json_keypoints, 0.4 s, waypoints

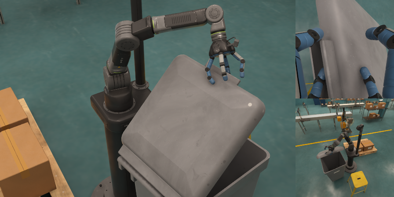R 523 259 1216, 64 -17 -75, -56 -77 -31, 98, tips 0 -57 146, 57 0 147, 0 57 147, -59 0 147. Camera 1562 -626 2183, -70 36 -62, 48 88 -4
{"arm": {"points": [445.8, 278.5, 1305.5, 555.7, 304.2, 1233.9, 490.3, 213.1, 1197.7], "thumb": [0.0, -56.8, 146.4], "index": [56.6, -0.1, 146.6], "middle": [-0.2, 57.0, 147.2], "ring": [-59.0, -0.3, 146.5]}}

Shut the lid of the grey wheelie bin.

{"arm": {"points": [422.4, 366.5, 1197.1, 537.5, 383.7, 1131.0, 480.2, 281.9, 1111.1], "thumb": [0.0, -57.3, 146.4], "index": [57.3, 0.0, 146.5], "middle": [-0.6, 57.1, 147.0], "ring": [-52.5, 0.5, 146.5]}}
